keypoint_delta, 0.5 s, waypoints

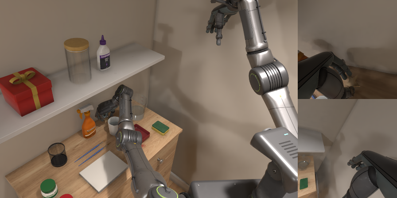R 317 373 984, 0 100 0, -8 0 100, 114, tips 18 -13 147, 25 124 148, 5 125 149, -15 125 145, -33 123 122. L -192 987 1076, 0 100 4, 100 0 9, 28, tips 18 -33 148, 29 -80 149, 7 -79 149, -12 -49 68, -26 -49 61. Camera 1885, 5 60 80, 100 -8 0

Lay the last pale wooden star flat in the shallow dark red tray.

R501500500499501500499500500 L551452524479502487510500512t501489497i499504499m500505498r500498499l500500500
